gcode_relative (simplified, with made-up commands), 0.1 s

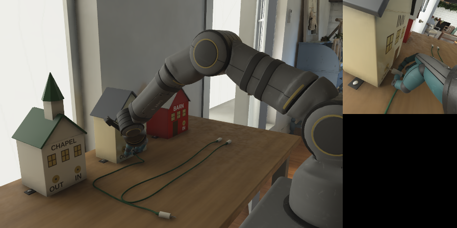R 647 -125 787, 50 -1 -87, -4 -100 -1, 2, tips 16 28 90, 18 47 92, 6 38 52. Base. Camera 13 549 1181, 56 -79 -27, -82 -58 0

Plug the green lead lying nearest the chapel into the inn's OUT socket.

G91 G1 X1.4 Y-0.1 Z-0.3 A0.0 B0.0 C0.0 S0.0
